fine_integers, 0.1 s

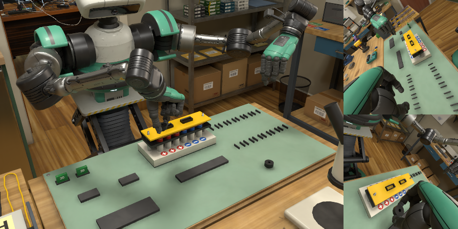R 548 -53 1032, 0 0 -100, -53 85 0, 8, tips 16 31 124, 15 64 125, 6 45 63, -10 43 56, -22 42 51. L 529 334 1063, 0 1 -100, -20 98 1, 11, tips 15 -29 124, 16 -65 126, 6 -43 74, -10 -40 66, -22 -39 60. Base. Camera 1207 -392 1475, -76 43 -49, 50 87 -3
54789,-5257,103205,-8727,30140,19,839,1557,3119,12403,1503,6413,12545,644,4504,6295,-1007,4334,5573,-2206,4183,5105,52941,33408,106322,-3162,31239,112,1065,1470,-2865,12435,1562,-6545,12555,622,-4316,7412,-989,-4043,6565,-2160,-3855,5988,0,0,0

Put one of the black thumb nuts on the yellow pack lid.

53199,-5455,103271,-12414,28868,69,0,1643,4344,12053,1698,5082,12166,640,4441,6294,-1017,4360,5548,-2151,4145,5105,52925,33409,106336,-3162,31236,107,1091,1485,-2878,12440,1542,-6451,12551,613,-4325,7432,-996,-4047,6552,-2114,-3893,5945,5,11,3
